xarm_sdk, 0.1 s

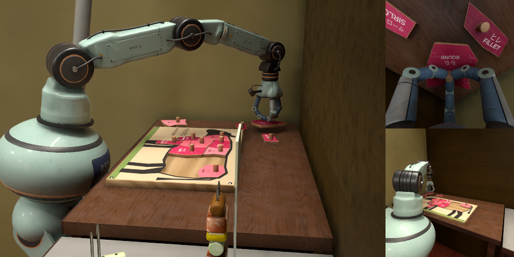R 557 405 35, 0 1 -100, -25 97 1, 8, tips 0 -13 132, 10 6 132, -11 6 132. Base. Camera 524 -1312 424, -14 96 -24, 99 14 0
arm.set_servo_cartesian([557.3, 404.5, 34.5, 179.3, 0.1, -165.4])
arm.set_gripper_position(50)
arm.move_thumb(0.0, -13.0, 131.9)
arm.move_index(9.8, 5.8, 132.3)
arm.move_middle(-10.6, 6.1, 132.0)
base.move(0.0, 0.0, 0.0)

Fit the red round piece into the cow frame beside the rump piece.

arm.set_servo_cartesian([546.4, 376.1, 58.2, 179.3, -0.2, -167.7])
arm.set_gripper_position(0)
arm.move_thumb(0.0, 0.6, 121.6)
arm.move_index(-8.2, -4.7, 115.0)
arm.move_middle(7.6, -4.5, 115.7)
